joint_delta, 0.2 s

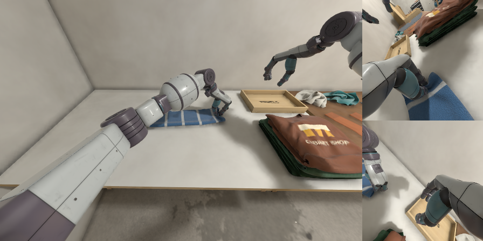R joints 118 63 -69 82 86 -69 -2, 852 -472 239, 0 0 -100, 94 33 0, 52, tips 21 22 153, 29 94 154, 6 94 155. L joints 103 1 -65 56 83 -69 -42, 845 -235 24, 1 0 -100, -5 100 0, 3, tips 21 -40 154, 30 -62 155, 5 -66 156. Torso joints 348. Base. Head 0 42. Camera 243 0 505, 74 0 -67, 0 -100 0

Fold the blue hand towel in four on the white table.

R500499500498500500499501t500500500i500500500m500500500 L497501500497501501496497t504461484i498525488m501513492 E501500
